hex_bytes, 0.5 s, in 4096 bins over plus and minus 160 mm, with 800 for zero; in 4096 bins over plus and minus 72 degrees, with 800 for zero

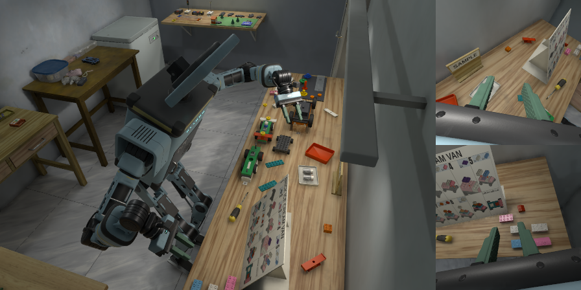R -132 871 524, 68 72 -14, -20 0 -98, 32. L 310 816 1135, 21 62 -76, -97 1 -25, 49. Base. Camera 1127, -3 64 77, 100 4 0

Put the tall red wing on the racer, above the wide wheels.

800800800800800800B478008008008008008008DE976885639
